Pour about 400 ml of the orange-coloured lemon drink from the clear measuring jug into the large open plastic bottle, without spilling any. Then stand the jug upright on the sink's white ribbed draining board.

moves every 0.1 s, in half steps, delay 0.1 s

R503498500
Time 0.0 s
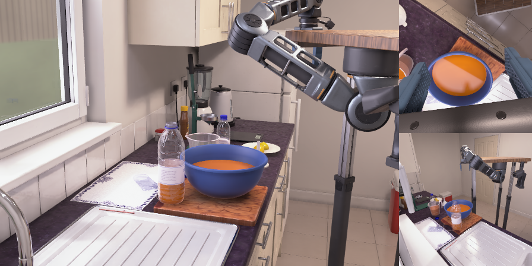C514 R594542662499600500549500413094e536512601

R501498501500498500500
R503500503500496500500
R500504506501492499500
R495510509503488497496
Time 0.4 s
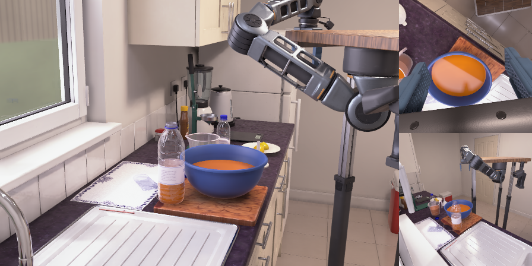C514 R594542662500600500551500414094e536512601

R491514513503484494500
R491518516504480493497
R485522519505474494500
R481528524507468493497
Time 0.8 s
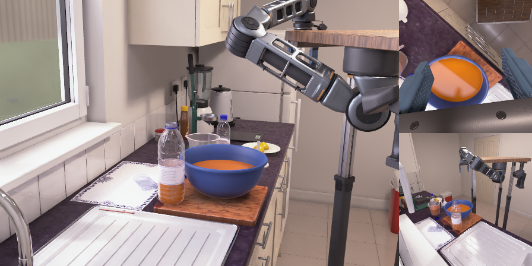C514 R591547665504600503562500422087e534514599

R480530525510466492500
R480530525510466492496
R479530526510466492500e484524485
R479530529511466494497e479544497
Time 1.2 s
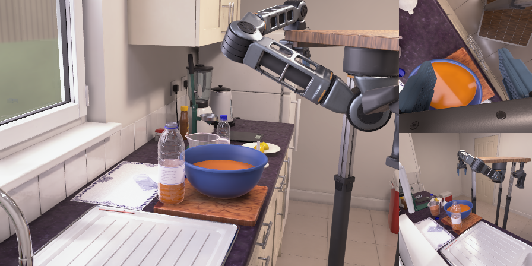C514 R585555672509599512582500443080e530519594

R477530528511466494500e480550501
R477530528511464494497e484536491
R476530527511464497500
R476530527511466497497
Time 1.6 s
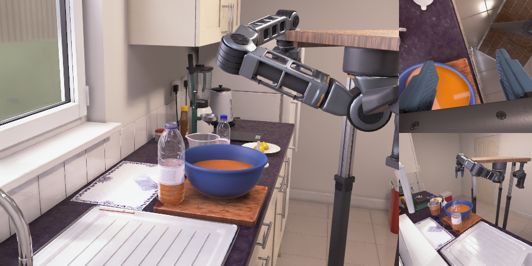C514 R579562678508597523595500468074e526527593

R476530527513466498500
R476530527513464498497
R476530527513464498500
R473530527513466501496
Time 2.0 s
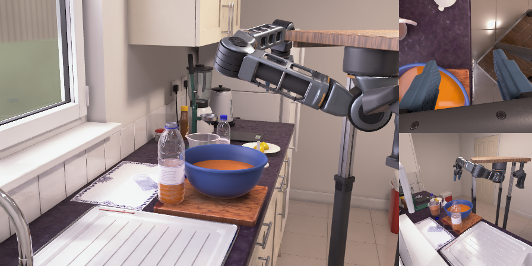C514 R573570684502594533600499495068e525529590

R473530527511466502500
R474530525513464501497
R473530527513464501500e497512506
R471530525511466502497e499512510
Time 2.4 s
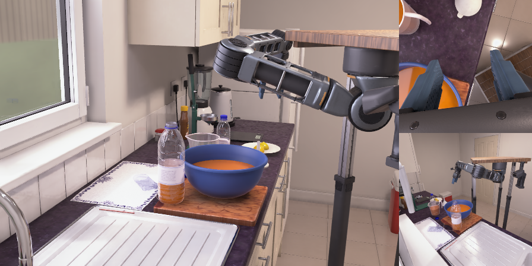C514 R566577690491591541598500522061e524531590

R474530525512466505500e501506511
R473530524512464505497
R473528524510464507500
R470530524510464507496
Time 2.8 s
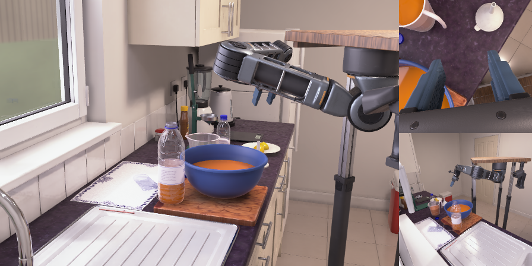C514 R559584696477587544588500547055e525532595

R471530523510466507500
R471530523509466508497
R471530523510464509500
R471530523510464509497
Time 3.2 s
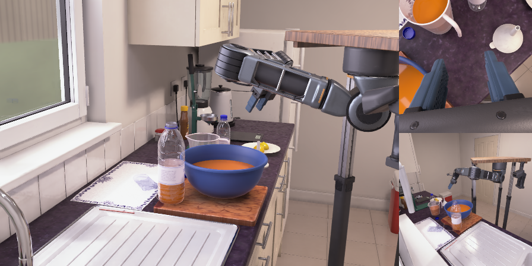C514 R553591701462583542574500567048e526534600

R468534523508466510500
R467540524506466511497
R464546527506466511500
R463548529506468511497
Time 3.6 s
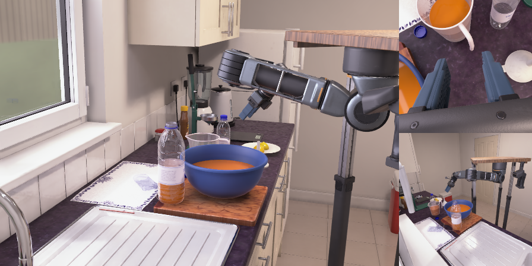C514 R544601707444576533551500586042e530540613

R462554530505468510500
R462558530503468511500
R463558529503472511500
R467552527503476508497
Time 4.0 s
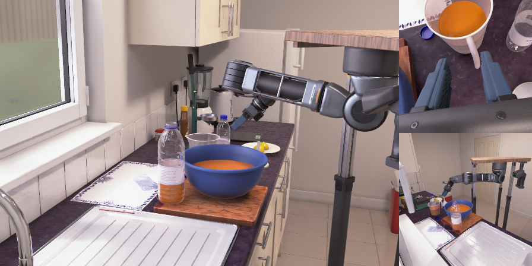C514 R535615714432570521529500596039e535550624

R474542522502480507500
R481532518500486506500
R488522510502490504500
R493514507502492504500
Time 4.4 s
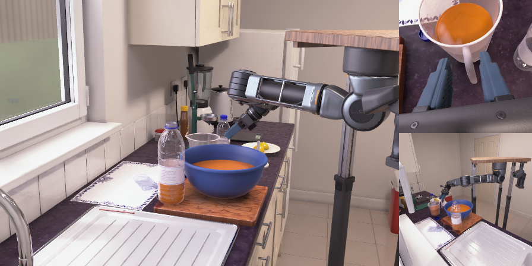C514 R530622717428568513518500598036e538556630

R497506503
hold
hold
hold
hold
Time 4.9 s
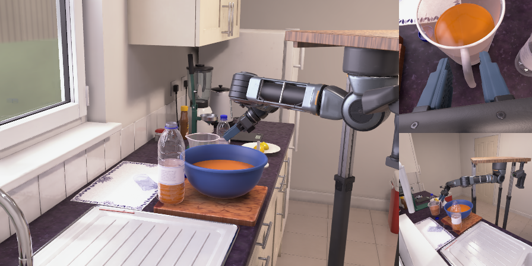C514 R529624718426567512516500599036e540559632

hold
R506492500
hold
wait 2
R503502500
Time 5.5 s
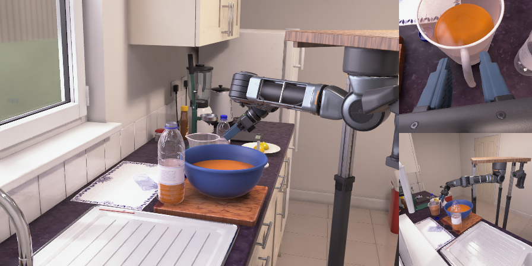C514 R529624718427567512516500599036e540558632

R501510499
R499522499
R493532499
R492544500
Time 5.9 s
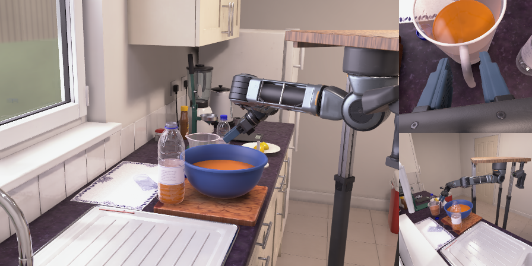C514 R528629718427567512516500599036e540561632

R490552499500502500500
R490548499
R487542499e504518504
R489532501e504514504
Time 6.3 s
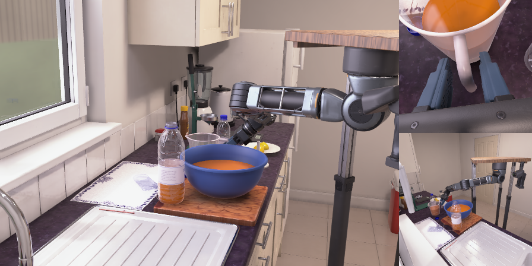C514 R525640718427567512516500599036e540567632

R490522502
R492514500
R494506500
R497502500
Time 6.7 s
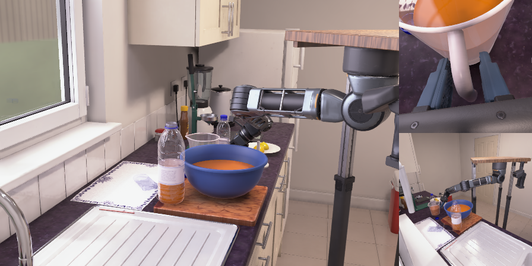C514 R522644719427567512516500599036e541570633

R500500500
hold
hold
R503496500500500500464
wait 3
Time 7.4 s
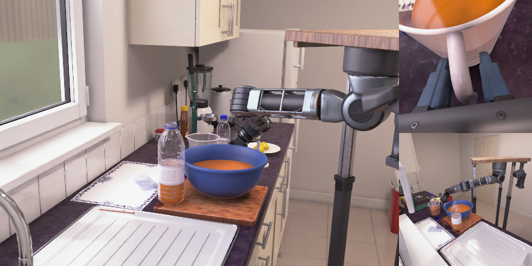C514 R522645719427567512516500599036e541570633

hold
hold
hold
hold
